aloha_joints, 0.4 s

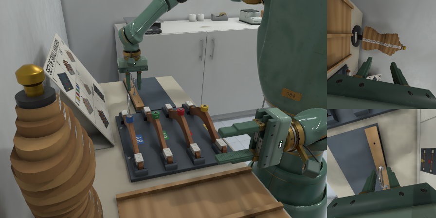R joints 76 81 -98 91 106 -73 -37, 385 -519 55, 0 0 -100, 94 -35 0, 30. L joints 38 37 -68 111 -34 -52 15, 540 78 189, 93 -36 0, 0 0 100, 52. Torso joints 354. Base. Camera 869 322 487, -53 -70 -49, -80 60 0
[0.667, 0.642, -1.192, 1.941, -0.598, -0.903, 0.259, 0.47, 1.325, 1.406, -1.718, 1.597, 1.848, -1.268, -0.647, 0.28, 0.354, 0.000, 0.000, 0.000]

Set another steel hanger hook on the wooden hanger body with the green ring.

[0.666, 0.642, -1.192, 1.941, -0.599, -0.902, 0.260, 0.47, 1.320, 1.404, -1.718, 1.594, 1.846, -1.263, -0.650, 0.00, 0.354, 0.000, 0.000, 0.000]
